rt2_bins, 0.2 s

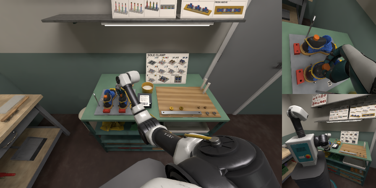R 616 -193 150, -1 5 -100, 94 34 1, 16, tips 17 29 124, 25 60 126, 7 60 125, -10 43 56, -22 42 51. Base. Head -30 45. Camera 63 -44 710, 61 -35 -71, -50 -87 0

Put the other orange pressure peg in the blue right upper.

0 128 128 124 128 128 128 253 128 128 128 128 128 128 128 128 128 128 128 128 128 128 128 128 128 128 128 128
